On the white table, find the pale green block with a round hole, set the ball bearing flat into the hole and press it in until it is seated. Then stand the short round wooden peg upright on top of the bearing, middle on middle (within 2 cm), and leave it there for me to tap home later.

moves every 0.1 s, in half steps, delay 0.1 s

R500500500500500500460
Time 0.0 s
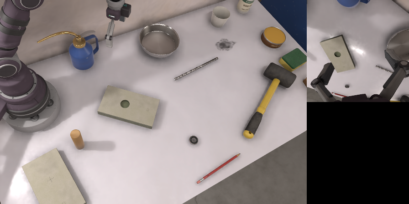C561 R490644380500600500528500596092e449593356

R509500492501512496460
R522502477500528490460
R539504462502548484500
R550508450504562478460
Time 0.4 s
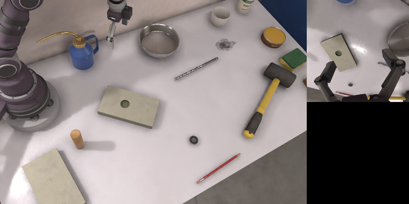C561 R492645378503600500538499593082e449593356

R556510445506570475500
R558514443509574472500
R558516443512574471500
R558520443514574471500
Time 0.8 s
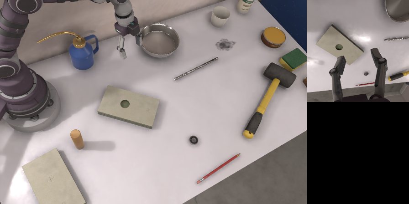C561 R502647369519598500572486568047e449592353

R558520443519574472500
R558522443520572473500
R558524443525570474500
R558526446527570470500
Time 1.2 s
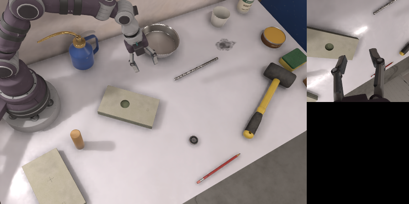C561 R513650358534594499590467528046e451593349

R558528446532568471500
R555530446533568470500
R555530446536566472500
R555532446539564472500
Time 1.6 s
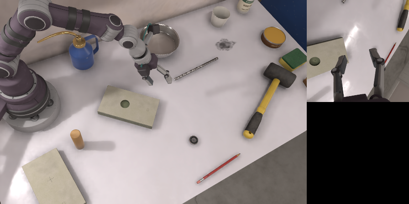C561 R523656349550587498585451482046e455595345

R554532448542562471500
R552534447544562471500
R554536448547560470500
R554538448548556469500
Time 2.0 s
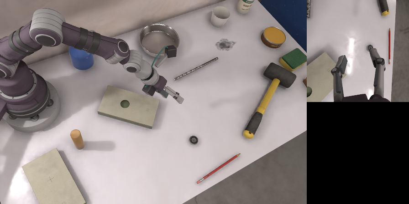C561 R533662339563578498561449440046e461600340

R553540450550554470500
R550542450553552470500
R549544452557550470500
R548546453558548469500
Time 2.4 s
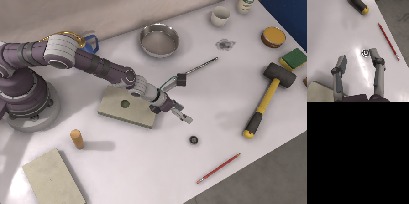C561 R542669330575566498528465411046e467609333

R545548456556544472500
R540550463551536476500
R530548470536524482500
R520546480520514490500
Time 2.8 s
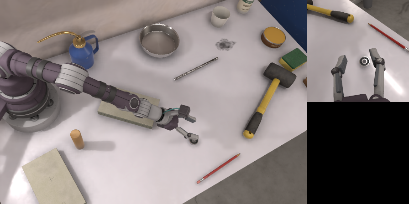C561 R551678322585553497499497400046e471627326

R510534490
hold
R501506498
hold
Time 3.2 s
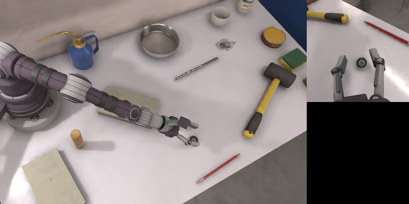C561 R552683321586552497496500400046e471632326

R500500500
hold
R502514501500502500500
R502536501500506497500
R502548501
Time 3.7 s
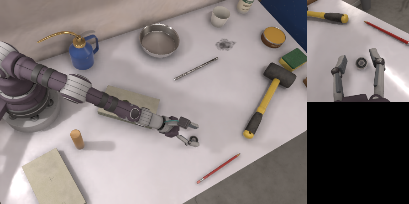C561 R552683321586552497496500400046e471633326

R502546501
R502530501500502500500
R500518500500502500471
hold
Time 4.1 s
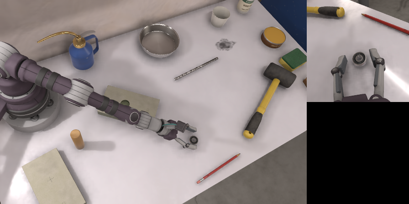C561 R552691321586551494493500400046e471642328

R500506500
hold
hold
hold
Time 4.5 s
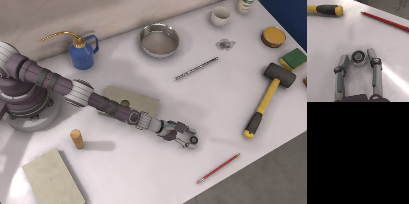C561 R552692321586551494493500400030e471643329

hold
hold
R496478502500492500500
R491456506500482500500
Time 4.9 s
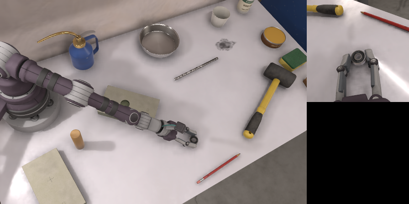C561 R552692321586551494493500400029e471643329

R478440509500470500500
R466438515500462500500
R454444521500456500500
R446452525500454500500
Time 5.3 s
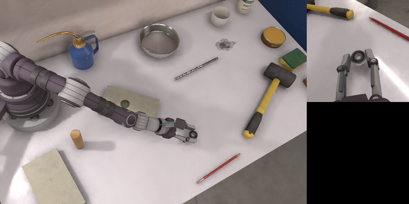C561 R548682323586551509511500401029e469628321

R442460527500452500500
R438466529502452501500
R436472529502452501500
R434476531500452500500
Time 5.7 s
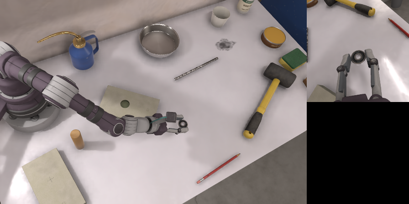C561 R538675328579551533539500408029e464621316

R432482531500450500500
R430486533500450500500
R430488533503452500500
R430490533501452498500
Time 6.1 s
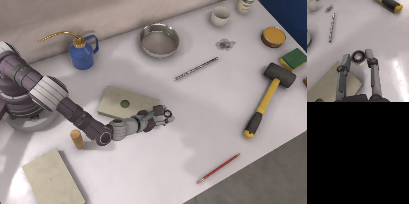C561 R527672332568551552561500421029e462618314

R429494532500452500500
R428498533500450500500
R429500532502452501500
R429502532502452501500
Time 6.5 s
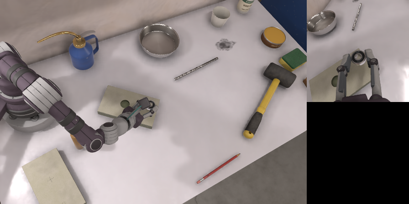C561 R513671339548551571583500444029e459617312

R433506530500454500500
R440510527500460500500
R453514522500472500500
R465516516
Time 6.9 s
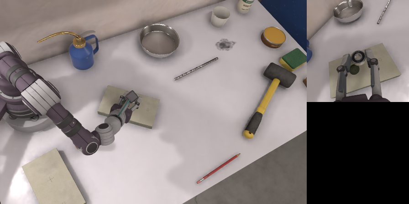C561 R503671343530551581594499465029e459617311

R480512510
R490506503499498502500
hold
R500500500500498500500
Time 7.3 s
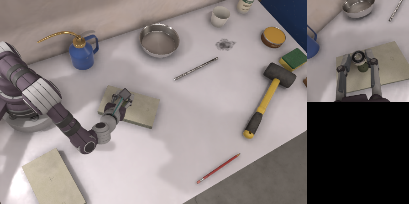C561 R498674345525551582596500471029e459617312

hold
hold
R500526500
R500550500
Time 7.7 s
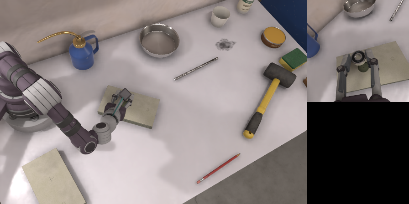C561 R498674345524551583596500472029e460618312

R500560500
R500554500
R500538500
R500526500
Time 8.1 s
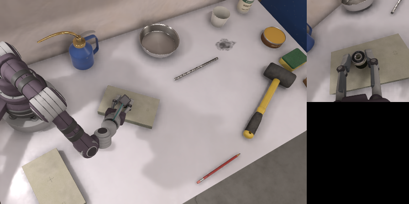C561 R498684345524550583596500472029e461626311

R500516500
R500512497500500500510
R498508499500500500508
hold
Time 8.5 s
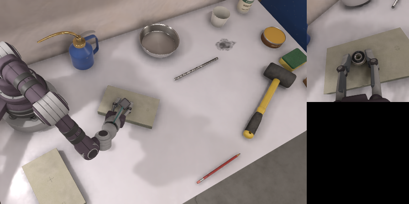C561 R498686345524550583596500472029e461629310

R500502500
R500498500499500502500
R500486500493500502500
R502472501485500504500
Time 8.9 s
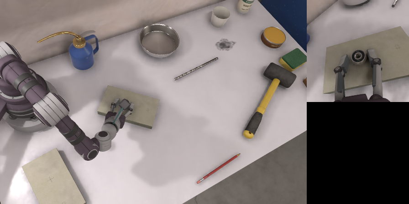C561 R498687345524551583596500472037e461627311

R502468501474500508500
R502472501464500511500
R500482503460500513500
R500490503458500513478
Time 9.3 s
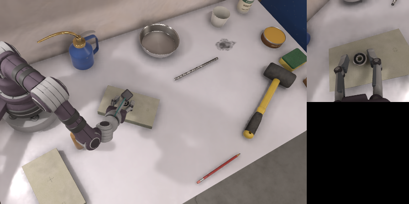C561 R498682345521565573596500472037e463614318

R500496503458500513500
R502498504456500512500
R502498504456500512500
R502498504458500513500
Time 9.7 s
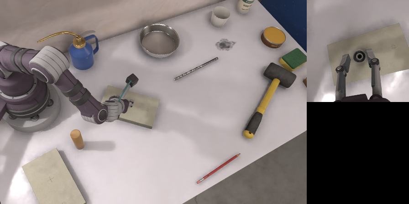C561 R498681346515584553596500472024e463605328

R500500503458500513500
R499500504458500513500
R501502506456500512500
R502502504458500513500
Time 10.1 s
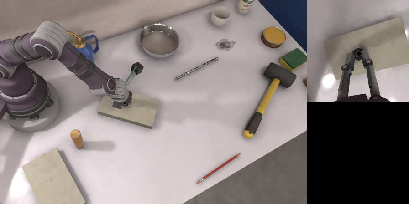C561 R498681347509594532596500472015e462602336

R502504504462500511500
R502506504466500509500
R502510504475500506500
R500512503482500504500
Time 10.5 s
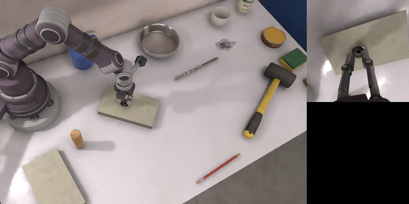C561 R499681347502600508596500472015e463602344

hold
R500504500
hold
hold
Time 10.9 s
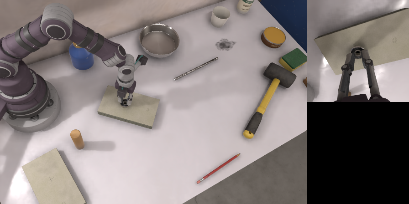C561 R499683348500600500596500472015e464603347

R500506500
R500514500
R499520502
R497518500
R497518500
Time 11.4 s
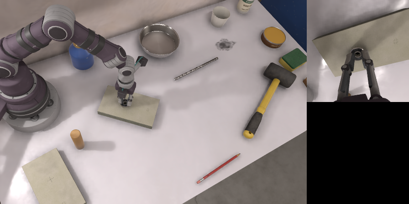C561 R499684348500600500596500472015e464604347

R497520500
hold
R497522500
R496534499
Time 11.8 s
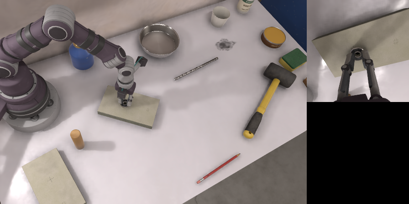C561 R499685348501600500596499472016e464604347

R496546499
R500500500500500500500
hold
R502500501500500500500
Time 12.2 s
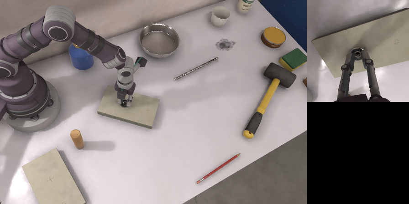C561 R499685348501600500596499472016e464604347

hold
hold
hold
hold
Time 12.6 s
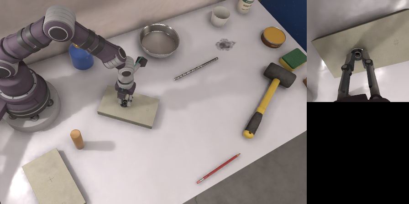C561 R499685348501600500596499472015e464604347

R498508499
R498516499499500502500
R497518498
hold
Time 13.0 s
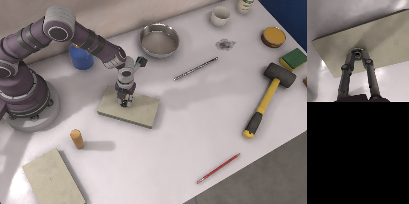C561 R499685348501600500596499472016e465604347

R496520499
R496522499
R496534499
R494546498
R500500500500500500500
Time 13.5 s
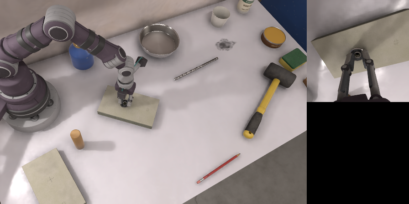C561 R499685348501600500596499472016e464604347

R500500500
hold
hold
hold
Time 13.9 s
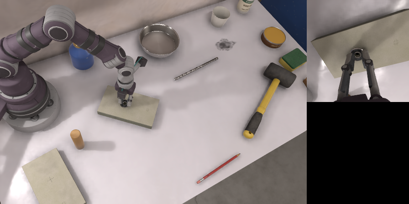C561 R499685348501600500596499472015e464604347

R497480498500494500500
R493456492500486500536
R483438482500474500500
R475432474499466502500
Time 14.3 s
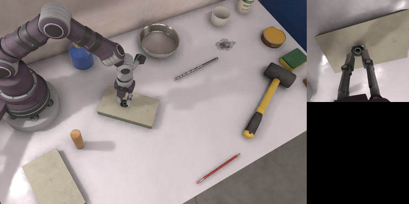C561 R498679346501600500598499479015e461600347

R466436462499460502500
R460442457500458503500
R454450451502458501500
R450456447502456501500
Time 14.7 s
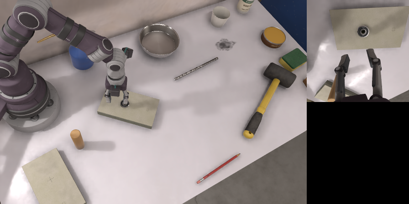C561 R492669340501600500600499501040e455594345

R448460443499456502500
R446466442499458502500
R446472442499458502500
R443476440499458502500
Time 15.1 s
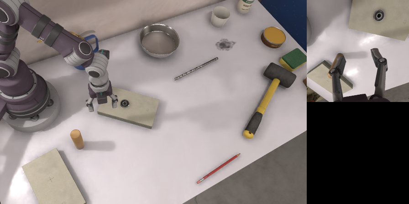C561 R482662329501600500595499530051e443588342

R443480440499456502500
R443486440499458502500
R446494445499462502500
R453502452499468502500
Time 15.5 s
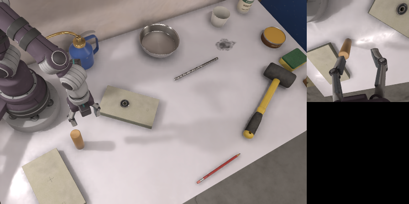C561 R472659318501600500585499553051e437587340

R465510464499478502500
R476514475499488502500
R488512486
hold
